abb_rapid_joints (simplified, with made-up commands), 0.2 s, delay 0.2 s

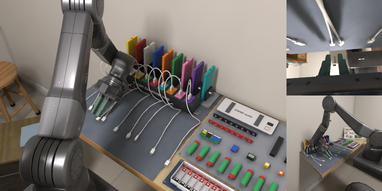R joints -28 63 77 22 91 18, 379 200 43, -82 -1 -57, 1 -100 0, 17. Torso joints 528. Base. Camera -119 -424 836, 58 46 -67, 60 -80 -2
MoveAbsJ [-28.4,63.3,76.8,22.3,91.3,17.5], v10, fine, tool0;
g_MoveTo 16.9;
Set_torso [528.2];
Set_base [0.0,0.0,0.0];

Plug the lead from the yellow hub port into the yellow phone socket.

MoveAbsJ [-28.5,65.7,77.2,23.2,88.4,16.7], v60, fine, tool0;
Set_base [0.0,-0.1,0.0];
